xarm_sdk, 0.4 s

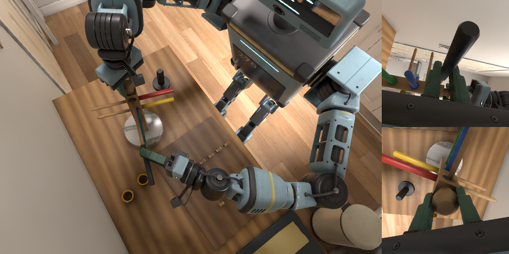R 564 -162 348, 1 2 -100, 98 18 2, 35. L 647 8 302, 40 -91 1, 1 1 100, 14. Base. Camera 692 192 925, -29 -24 -93, -73 68 5
right.set_servo_cartesian([563.5, -162.3, 347.7, 179.1, -0.8, 100.2])
right.set_gripper_position(270)
left.set_servo_cartesian([647.4, 8.3, 302.0, 89.7, 0.8, 23.9])
left.set_gripper_position(106)
base.move(0.0, 0.0, 0.0)

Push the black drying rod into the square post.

right.set_servo_cartesian([562.9, -162.4, 347.7, 179.3, -0.8, 100.1])
right.set_gripper_position(197)
left.set_servo_cartesian([640.0, -4.8, 301.8, 89.7, 0.7, 23.9])
left.set_gripper_position(0)
base.move(0.0, -0.1, 0.0)
